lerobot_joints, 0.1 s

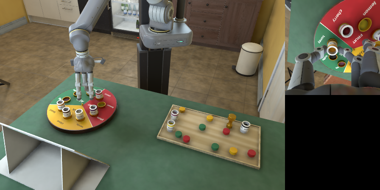R joints 42 37 -22 109 9 45 -79, 326 -445 83, 0 0 -100, 99 -15 0, 27, tips 0 -27 175, 30 99 175, 0 24 178, -30 99 175. Torso joints 821. Base. Camera 1351 -338 769, -78 14 -60, 18 98 -1
{"j1.pos": 41.6, "j2.pos": 36.6, "j3.pos": -21.5, "j4.pos": 108.7, "j5.pos": 8.9, "j6.pos": 44.7, "j7.pos": -78.5, "grip.pos": 18, "thumb_x.pos": 0.0, "thumb_y.pos": -27.1, "thumb_z.pos": 175.5, "index_x.pos": 30.3, "index_y.pos": 99.0, "index_z.pos": 175.0, "middle_x.pos": 0.0, "middle_y.pos": 23.7, "middle_z.pos": 177.6, "ring_x.pos": -30.3, "ring_y.pos": 99.3, "ring_z.pos": 174.8, "t1.pos": 820.6, "forward.pos": 0.0, "left.pos": 0.0, "turn_left.pos": 0.0}

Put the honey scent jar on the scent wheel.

{"j1.pos": 41.8, "j2.pos": 37.1, "j3.pos": -21.2, "j4.pos": 108.8, "j5.pos": 9.4, "j6.pos": 44.0, "j7.pos": -78.5, "grip.pos": 8, "thumb_x.pos": 0.0, "thumb_y.pos": -12.3, "thumb_z.pos": 170.5, "index_x.pos": 30.3, "index_y.pos": 98.8, "index_z.pos": 175.1, "middle_x.pos": 0.0, "middle_y.pos": 1.5, "middle_z.pos": 168.9, "ring_x.pos": -30.3, "ring_y.pos": 99.1, "ring_z.pos": 175.0, "t1.pos": 820.6, "forward.pos": -0.2, "left.pos": 0.0, "turn_left.pos": 0.0}
